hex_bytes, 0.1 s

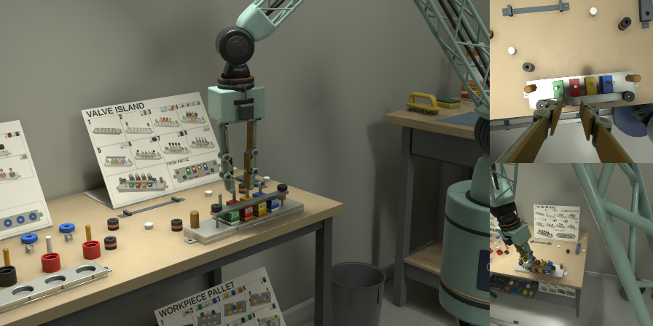R -23 490 1500, 1 100 1, 89 -2 45, 40. Base. Camera 621, -1 28 96, 100 2 0

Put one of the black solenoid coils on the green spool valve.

7FB74A8067FE80160DC5C800800800
